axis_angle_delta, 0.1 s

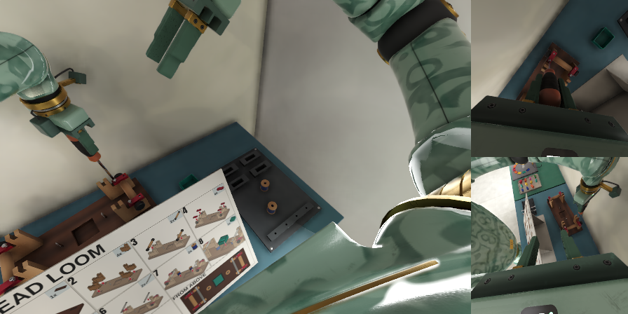R 414 -100 468, 0 71 -70, 100 0 0, 44. L 583 99 237, 3 1 -100, -82 -56 -3, 29. Base. Head -31 50. Camera 106 -39 608, 55 -32 -77, -51 -86 0

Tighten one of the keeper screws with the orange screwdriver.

right position: 0.0 0.0 0.0
left position: -0.1 0.0 0.0; rotation: -0.04 0.00 1.00 27.3; gripper: 1.9
base: 0.0 0.0 0.0
head: -0.1 -0.1
